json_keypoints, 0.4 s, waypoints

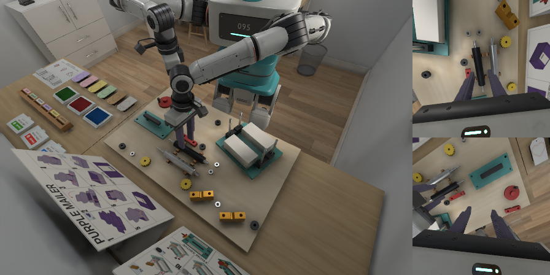R 407 -168 197, 0 0 -100, -74 -67 0, 60. L 554 -63 107, 12 -3 -99, 97 -20 12, 40. Base. Camera 877 203 681, -52 -29 -81, -42 91 -5
{"right": {"points": [407.3, -167.9, 317.3, 436.7, -141.0, 197.3, 377.6, -194.8, 197.3]}, "left": {"points": [539.5, -59.2, 225.8, 582.9, -69.3, 110.5, 524.8, -57.4, 103.0]}, "base": [0.0, 0.0, 0.000]}

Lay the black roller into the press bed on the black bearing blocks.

{"right": {"points": [407.3, -168.0, 317.3, 436.8, -141.1, 197.3, 377.7, -194.8, 197.3]}, "left": {"points": [540.8, -58.2, 161.3, 582.6, -66.6, 45.5, 527.3, -55.1, 38.7]}, "base": [0.0, 0.1, 0.000]}
